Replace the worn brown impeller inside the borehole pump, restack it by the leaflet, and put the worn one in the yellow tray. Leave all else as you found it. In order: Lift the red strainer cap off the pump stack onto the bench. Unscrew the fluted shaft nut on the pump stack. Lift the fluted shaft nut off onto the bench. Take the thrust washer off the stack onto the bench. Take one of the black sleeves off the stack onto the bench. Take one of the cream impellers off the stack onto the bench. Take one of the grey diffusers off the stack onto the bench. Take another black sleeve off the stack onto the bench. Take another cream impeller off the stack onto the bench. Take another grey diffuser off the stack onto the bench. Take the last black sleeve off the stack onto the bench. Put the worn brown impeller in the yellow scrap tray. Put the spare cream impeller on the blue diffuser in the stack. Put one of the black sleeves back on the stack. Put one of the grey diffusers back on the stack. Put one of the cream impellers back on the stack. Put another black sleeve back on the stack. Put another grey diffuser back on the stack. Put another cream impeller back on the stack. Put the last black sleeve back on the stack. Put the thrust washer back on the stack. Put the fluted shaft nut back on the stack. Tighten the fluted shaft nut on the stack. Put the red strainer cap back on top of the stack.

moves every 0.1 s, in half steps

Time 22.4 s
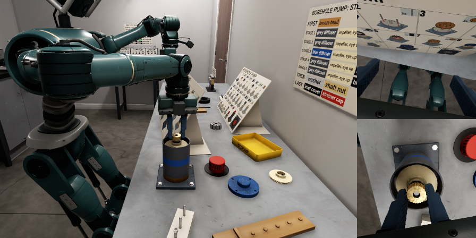C522 R503574407500600500596500527028e456515348 L495545491500600499501499400110e467492561

R501500498502386501500
R503500500500386500500
R503500500500384500500
R503500500502386501500
R503500500502386501500e500498500
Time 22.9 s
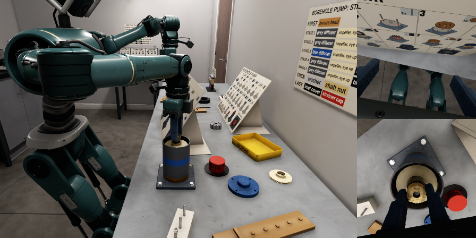C522 R503574407499600500521500598028e456516348 L495545491500600499501499400110e467492561

R503500500503384500500
R503500500501388498500
R502500501503386500500
R502500501503386500500e498500499
R502500501503384500500
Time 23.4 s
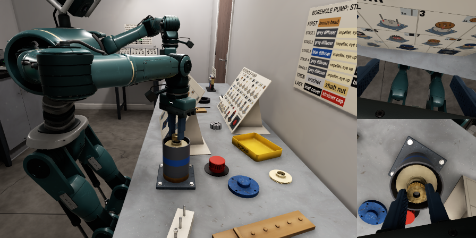C522 R503574406500600499423501564028e456516348 L495545491500600499501499400110e467492561

R502500501502388501500
R502500501502386501500
R502500501502386501500e498496499
R502500501503386503500
R502500501503386503500
